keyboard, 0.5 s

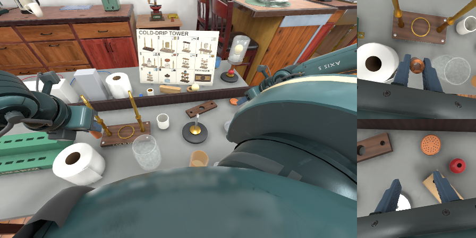R 319 429 474, -18 89 42, 91 -1 42, 59. L -251 312 227, -2 91 42, 100 0 4, 22. Base. Head -38 50. Camera 540, 0 77 64, 100 0 0

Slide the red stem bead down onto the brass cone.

R> d62 f29 w37 e19 L> x6
